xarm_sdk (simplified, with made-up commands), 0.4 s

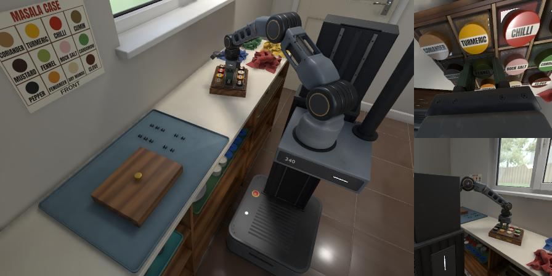R -256 -490 64, 0 0 -100, -95 -32 0, 35. Base. Camera 827 -52 703, -64 -34 -69, -48 88 2
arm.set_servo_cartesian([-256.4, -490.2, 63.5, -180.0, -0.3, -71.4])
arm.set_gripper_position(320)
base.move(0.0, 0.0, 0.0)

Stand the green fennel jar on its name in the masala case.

arm.set_servo_cartesian([-256.5, -490.3, 61.7, -180.0, -0.3, -71.4])
arm.set_gripper_position(456)
base.move(-0.2, 0.0, 0.0)
